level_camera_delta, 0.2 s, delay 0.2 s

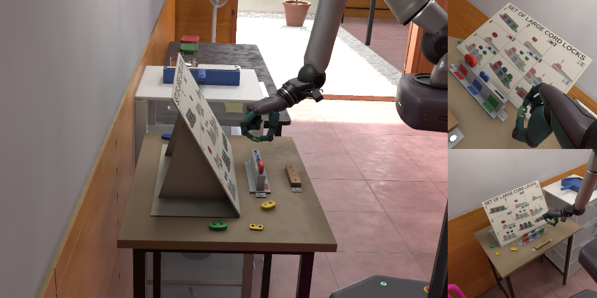R 103 541 1441, -28 94 -18, -89 -32 -32, 14, tips 18 26 107, 18 66 108, 6 45 65, -10 42 58, -22 41 52. Base. Camera 1373, 2 37 93, 100 -4 0

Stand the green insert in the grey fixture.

R498492484521470518486t500502499i501495498m500500499r500501499l501500499 B500500500
